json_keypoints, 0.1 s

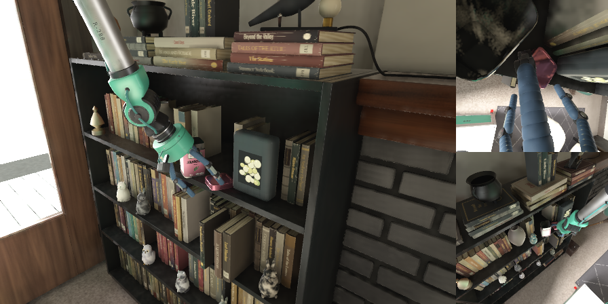R 721 -149 317, 51 -26 -82, 73 -37 58, 106. Camera 162 -711 715, 71 61 -36, 65 -76 1
{"arm": {"points": [659.1, -118.2, 414.8, 674.9, -126.2, 280.5, 766.6, -172.7, 353.0]}}

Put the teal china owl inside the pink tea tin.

{"arm": {"points": [637.2, -113.3, 439.7, 660.3, -120.5, 306.4, 748.5, -166.1, 383.5]}}
